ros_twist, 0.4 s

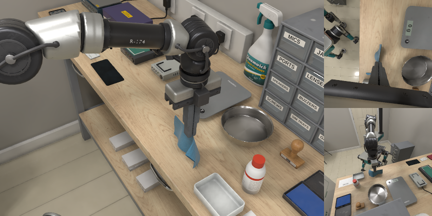R 589 403 84, 1 0 -100, 76 65 0, 2. Camera 641 -188 691, -16 73 -67, 98 21 0

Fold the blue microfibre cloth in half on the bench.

twist: {linear: {x: 0.009, y: 0.006, z: 0.005}, angular: {x: 0.00, y: 0.00, z: 0.00}}
gripper: {position: 0.002}
